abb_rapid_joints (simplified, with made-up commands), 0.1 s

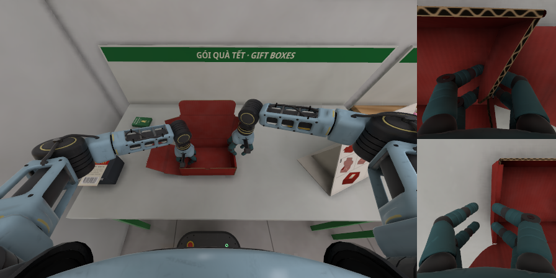R joints 85 37 -102 97 85 -75 -30, 473 -134 93, 1 2 -100, -2 100 2, 20, tips 19 -20 131, 19 16 129, -19 16 129, -19 -20 131. L joints 67 31 -93 91 67 -76 -25, 466 106 16, 5 2 -100, -1 100 2, 0, tips 17 3 128, 19 -10 128, -19 -3 127, -19 11 127. Torso joints 724. Base. Head 0 52. Camera 123 1 618, 62 0 -79, 0 -100 0
T_ROB_R: MoveAbsJ [85.4,37.5,-101.6,96.9,84.8,-75.1,-30.5], v10, fine, tool0;
T_ROB_R: g_MoveTo 20.5;
T_ROB_R: Set_thumb [18.7,-20.4,131.1];
T_ROB_R: Set_index [18.6,16.3,128.6];
T_ROB_R: Set_middle [-18.6,15.9,128.9];
T_ROB_R: Set_ring [-18.6,-20.4,130.7];
T_ROB_L: MoveAbsJ [67.4,30.7,-92.6,91.0,66.8,-76.3,-25.5], v10, fine, tool0;
T_ROB_L: g_MoveTo 0.0;
T_ROB_L: Set_thumb [17.1,2.6,127.9];
T_ROB_L: Set_index [18.6,-10.3,127.7];
T_ROB_L: Set_middle [-18.6,-3.5,126.7];
T_ROB_L: Set_ring [-18.6,10.7,127.5];
Set_torso [724.0];
Set_base [0.0,0.0,0.0];
Set_head [0.0,52.0];

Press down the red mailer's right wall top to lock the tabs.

T_ROB_R: MoveAbsJ [85.8,36.8,-101.6,96.8,84.8,-76.4,-29.9], v40, fine, tool0;
T_ROB_R: g_MoveTo 31.2;
T_ROB_R: Set_thumb [18.7,-20.3,131.1];
T_ROB_R: Set_index [18.6,26.7,133.1];
T_ROB_R: Set_middle [-18.6,27.3,133.5];
T_ROB_R: Set_ring [-18.6,-20.7,130.8];
T_ROB_L: MoveAbsJ [67.1,30.5,-92.8,90.6,66.8,-76.1,-25.5], v30, fine, tool0;
T_ROB_L: g_MoveTo 0.4;
T_ROB_L: Set_thumb [18.0,-15.3,116.4];
T_ROB_L: Set_index [18.6,8.4,119.1];
T_ROB_L: Set_middle [-18.6,8.6,120.2];
T_ROB_L: Set_ring [-18.6,-2.6,121.5];
Set_torso [722.5];
Set_base [0.0,0.1,0.0];
Set_head [-0.1,51.9];
